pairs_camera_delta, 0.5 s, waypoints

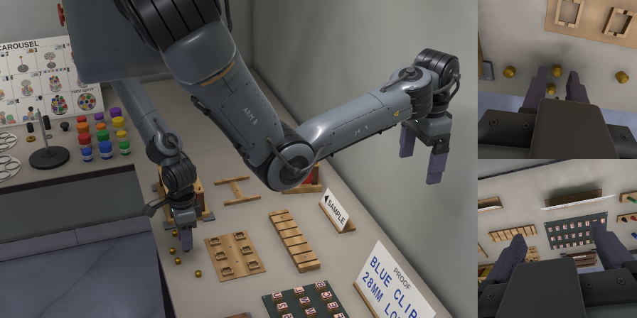R 370 10 1201, 3 84 54, 29 51 -81, 94. L -139 214 1535, 3 84 54, 29 51 -81, 30. Base. Camera 1035, -3 -84 -54

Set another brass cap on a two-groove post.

R: position x=+0 y=+0 z=+0 | L: position x=+1 y=+15 z=+9 | base forward=+0 left=+0 turn_left=+0.0
